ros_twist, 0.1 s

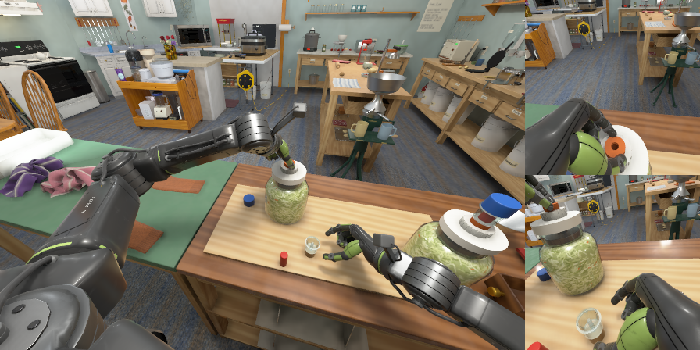R 442 -13 81, -6 71 -70, 100 9 0, 38, tips 15 10 124, 15 83 126, 6 44 74, -10 40 66, -21 39 59. L 568 154 233, 32 -45 -83, -82 -57 -1, 14, tips 15 -27 124, 15 -67 125, 7 -45 63, -10 -43 56, -22 -42 51. Base. Camera 103 35 560, 71 32 -63, 41 -91 0

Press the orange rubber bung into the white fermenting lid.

right_twist: {linear: {x: -0.009, y: 0.067, z: -0.059}, angular: {x: 0.00, y: 0.00, z: 0.00}}
right_gripper: {position: 0.038}
right_thumb: {thumb_x: 0.000, thumb_y: 0.000, thumb_z: 0.000}
right_index: {index_x: 0.000, index_y: 0.000, index_z: 0.000}
right_middle: {middle_x: 0.000, middle_y: 0.000, middle_z: 0.000}
right_ring: {ring_x: 0.000, ring_y: 0.000, ring_z: 0.000}
right_little: {little_x: 0.000, little_y: 0.000, little_z: 0.000}
left_twist: {linear: {x: -0.003, y: -0.001, z: 0.002}, angular: {x: 0.00, y: 0.00, z: 0.00}}
left_gripper: {position: 0.000}
left_thumb: {thumb_x: 0.000, thumb_y: 0.000, thumb_z: 0.000}
left_index: {index_x: 0.000, index_y: 0.000, index_z: 0.000}
left_middle: {middle_x: 0.000, middle_y: 0.000, middle_z: 0.000}
left_ring: {ring_x: 0.000, ring_y: 0.000, ring_z: 0.000}
left_little: {little_x: 0.000, little_y: 0.000, little_z: 0.000}
cmd_vel: {linear: {x: 0.000, y: 0.000}, angular: {z: 0.00}}
